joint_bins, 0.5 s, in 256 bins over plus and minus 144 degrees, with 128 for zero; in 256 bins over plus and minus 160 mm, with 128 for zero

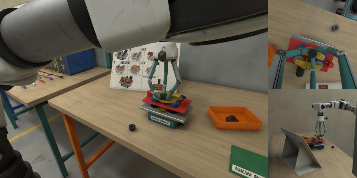R joints -23 105 31 104 -77 88 127, 452 -413 945, 0 -1 -100, 25 97 -1, 22, tips 0 -17 199, 16 8 200, -14 10 199. Torso joints 269. Base. Camera -4 -593 1205, 74 52 -42, 55 -83 -5

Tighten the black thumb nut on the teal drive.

128 128 128 128 128 128 130 10 128 123 129 137 129 131 123 133 131 128 128 128 128
